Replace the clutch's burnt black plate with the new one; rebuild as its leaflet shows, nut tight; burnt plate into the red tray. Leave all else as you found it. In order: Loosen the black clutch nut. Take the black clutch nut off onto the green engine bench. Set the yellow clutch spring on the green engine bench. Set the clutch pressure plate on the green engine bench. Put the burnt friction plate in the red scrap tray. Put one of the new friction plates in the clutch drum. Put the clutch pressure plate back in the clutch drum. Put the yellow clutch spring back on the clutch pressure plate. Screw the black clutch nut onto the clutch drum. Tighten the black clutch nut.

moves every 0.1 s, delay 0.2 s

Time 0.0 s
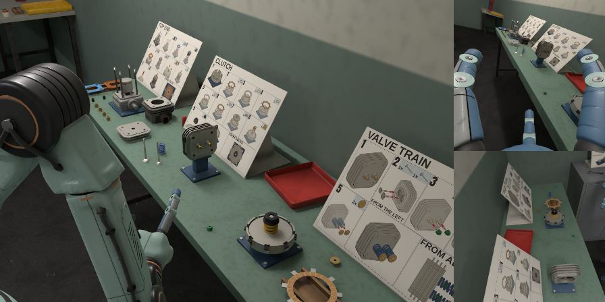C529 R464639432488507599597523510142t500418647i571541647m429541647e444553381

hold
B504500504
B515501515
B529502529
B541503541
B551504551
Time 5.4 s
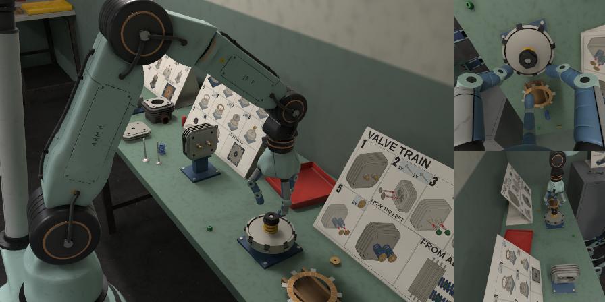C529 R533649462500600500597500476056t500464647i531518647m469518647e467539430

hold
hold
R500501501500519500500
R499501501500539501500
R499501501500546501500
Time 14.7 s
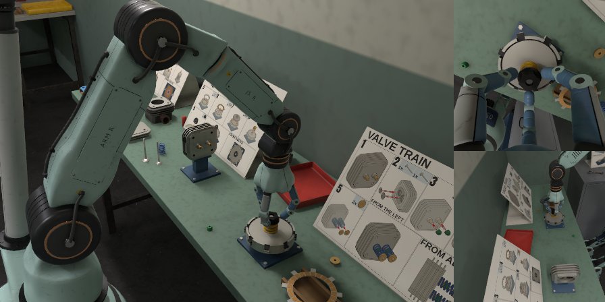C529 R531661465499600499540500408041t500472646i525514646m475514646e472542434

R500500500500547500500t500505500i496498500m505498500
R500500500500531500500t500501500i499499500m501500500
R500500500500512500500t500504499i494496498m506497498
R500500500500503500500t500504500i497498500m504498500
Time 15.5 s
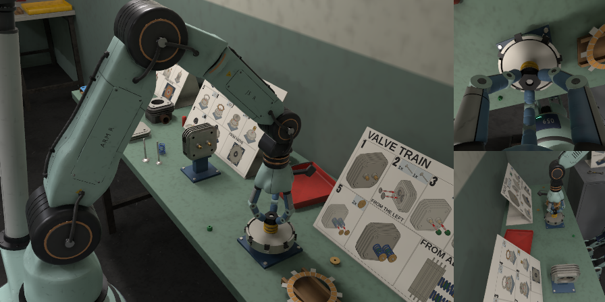C529 R531661465499600499497499400030t500478647i520512646m480511647e472542434

R500500500500447500500t500504498i497497498m505498497
R500500499500447500500t500508496i492494495m512495494
R500500499500447500500t500512494i487491492m517491492
R500500500500447500500i486491492m516492492
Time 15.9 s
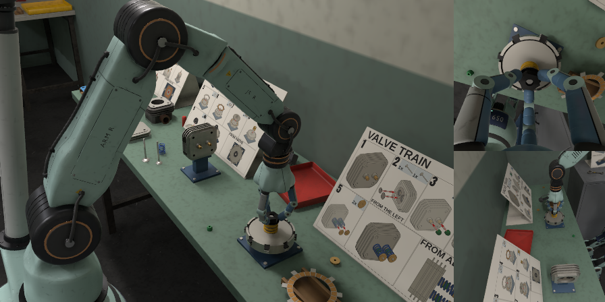C529 R531661465499600499562500421028t500479647i519511646m481511646e472542434

R500500500500447500500i486492493m515492493
R500499500500446500500
R501499500500447500500
R501499500500447500500
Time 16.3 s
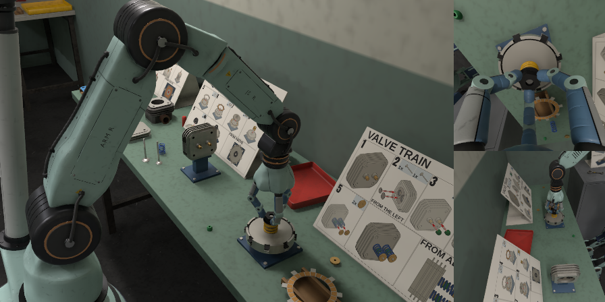C529 R531661465500600499600500500026t500479646i518511646m482510646e472542434

R500499500500447500500
R500500500500447500500
R500500500500447500500
R500499500500448500500
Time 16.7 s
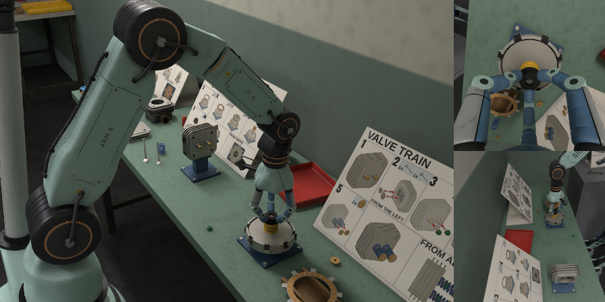C529 R531661465500600499576501566026t500479646i519511646m482510646e472542434

R500499500500448501500
R500499500500447501500
R500499500500447500500
R500500500500446500500
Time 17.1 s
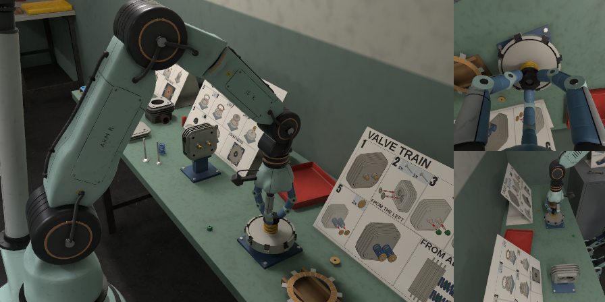C529 R531661465499600499496501600026t500479646i519511646m482510646e472542434

R500500500500446500500
R500499500500447500500
R500499500500447500500
R500500500500448500500
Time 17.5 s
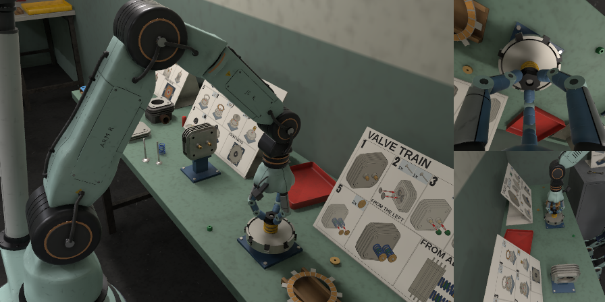C529 R531661465500600499431500573026t500479646i518511646m482510646e472542434

R500499500500447500500
R500499500500447500500
R500500500500451500500
R500500500500469500500
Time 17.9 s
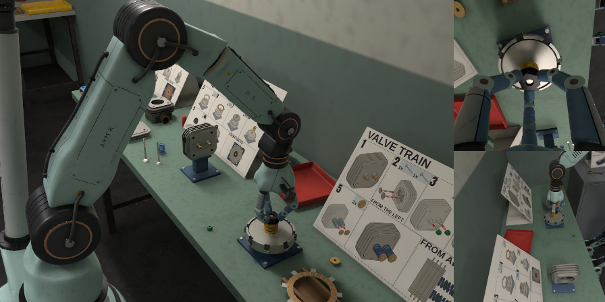C529 R531661465500600500400500501026t500479646i518511646m482510646e472542434

R500500500500489500500
hold
hold
R500500500499502500500t500509496i490493495m512495495
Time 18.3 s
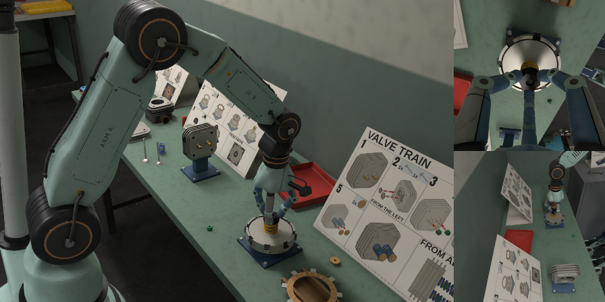C529 R531661465499600500404499474026t500480646i518511646m482510646e472542434

R500500500499504500500t500503499i497498499m504498499
R500500500500508500500t500499500i501501500m499500500
R500500500500515500500t500497500i502502500m497501500
R500500500500531500500t500495500i504503500m495502500
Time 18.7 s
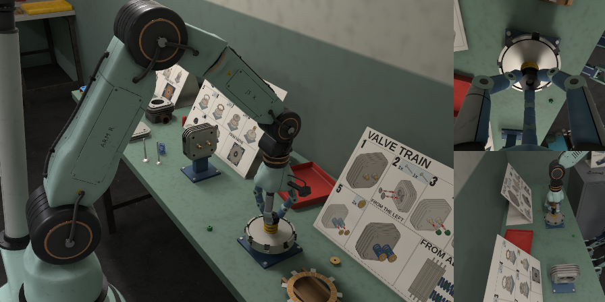C529 R531661465499600499402499480028t500479647i520511646m482511647e472542434

R500500500500546500500t500493500i505503500m494503500
R500500500500552500500t500495500i503502500m496502500
R500500500500553500500
R500500500500553500500
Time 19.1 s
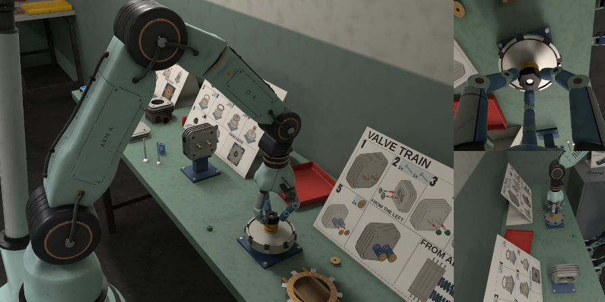C529 R531661465499600499409500540040t500472647i524514646m476514647e472542434

R500500500500553500500
R500500500500553500500
R500500500500553500500
R500500500500553500500
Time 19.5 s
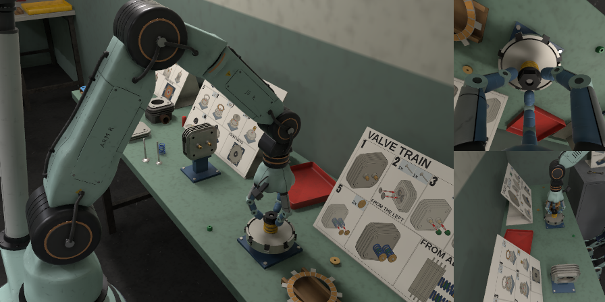C529 R531661465500600499466500594041t500472647i524514646m476514647e472542434

R500500500500553500500
R500500500500553500500
R500500500500553500500
R500500500500553500500
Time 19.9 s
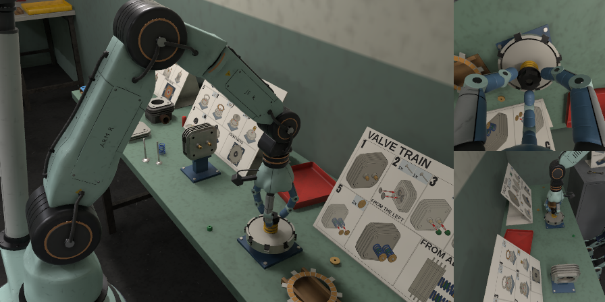C529 R531661465500600499545501590041t500472647i524514646m476514647e472542434

R500500500500554500500
R500500500500553500500
R500500500500552500500
R500500500500553500500
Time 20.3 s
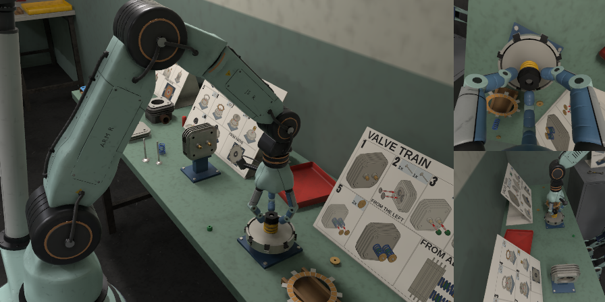C529 R531661465500600499596501529041t500472647i524514646m476514647e472542434

R500500500501554500500
R500500500501552500500
R500500499500552500500
R500500500500553500500
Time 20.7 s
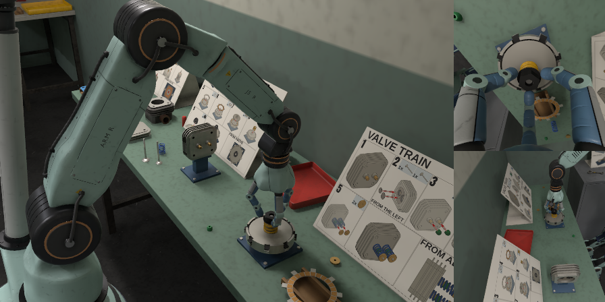C529 R531661465500600500587500451041t500472647i524514646m476514647e472542434

R500500500500554500500
R500500500500554500500
R500500500500553500500
R500500500500553500500
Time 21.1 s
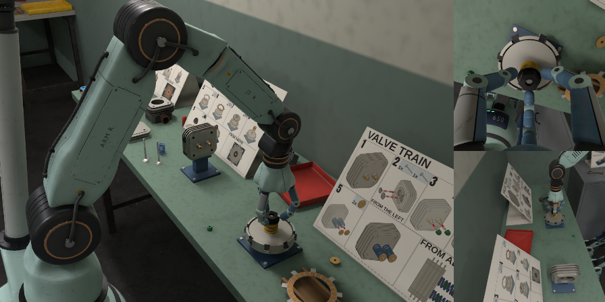C529 R531661465499600500515500401041t500472647i524514646m475514647e472542434

R500500500500549500500t500506500i496497500m505497500
R500500500499532500500t500502500i499499500m502499500
R500500500499513500500t500505498i493496498m507496497
R500500500500503500500t500505500i496498500m504498500
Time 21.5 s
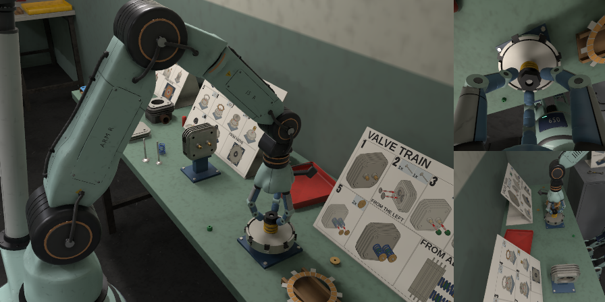C529 R531661465499600499459499409035t500475647i522513646m478512647e472542434

R499500500500497500500t500504501
R500499500500477500500i501501501m497502501
R500500500500456500500t500501499i498499499m502499499
R500500500500446500500t500506496i492495496m509495496
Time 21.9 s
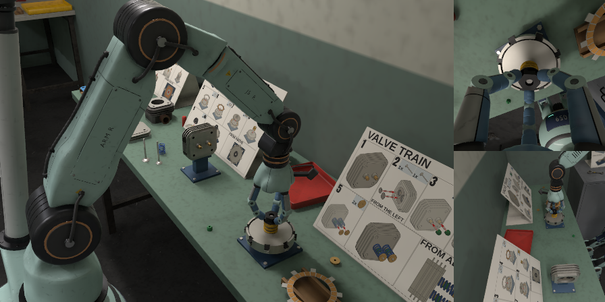C529 R531661465500600499470499405029t500478647i519512646m480511647e472542434

R499500500500445500500t500511494i486491493m516492493
R500500500500445500500t500511495i486491493
R500499500500445500500
R500499500500445500500
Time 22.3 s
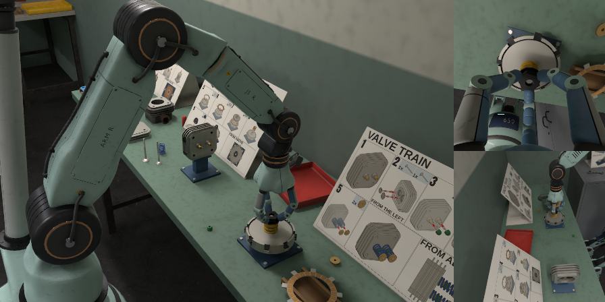C529 R531661465500600499549499413027t500479646i518511646m481511646e472542434

R500499500500445501500
R500499500500445501500m514492493
R500499500500446500500
R500499500500445500500
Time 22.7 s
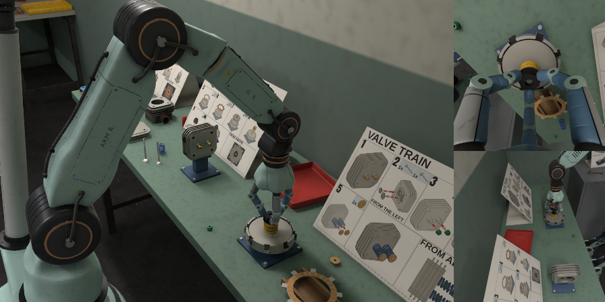C529 R531661465499600499598500478027t500479646i518510646m481511646e472542434

R500499500500445500500
R500499500500445500500
R500499500500445501500
R500499500500445501500
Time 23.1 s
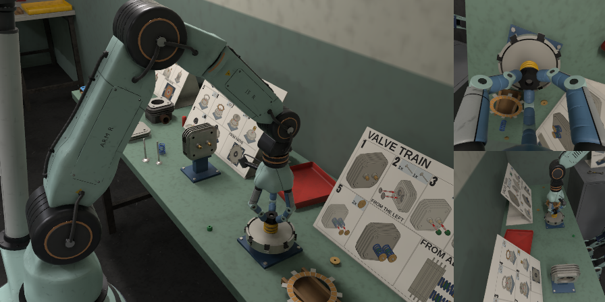C529 R531661465500600499582500558027t500479646i518510646m481510646e472542434

R500499500500445500500
R500499500500445500500
R500499500500446500500
R500499500500446500500
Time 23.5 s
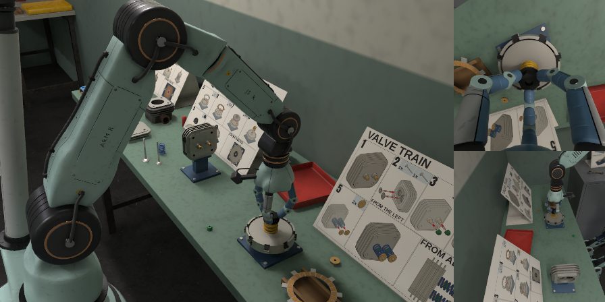C529 R531661465500600499512501599027t500479646i518510646m481510646e472542434

R500499500500445500500
R500499500500444500500
R500499500500445500500
R500499500500445500500
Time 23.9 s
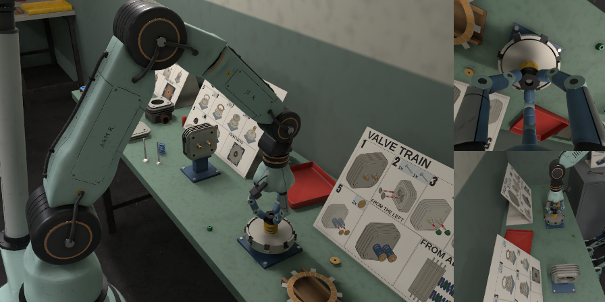C529 R531661465499600499427500568027t500479646i518510646m482510646e472542434

R500499500500446500500
R500499500500445500500
R500499500500449500500
R500499500500468500500
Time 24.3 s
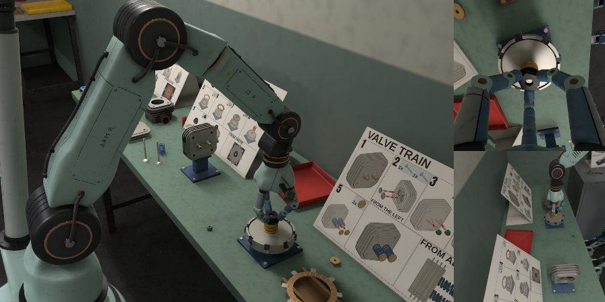C529 R531661465499600499400499492027t500479646i518510646m482511646e472542434

hold
R500499500500498499500
hold
hold
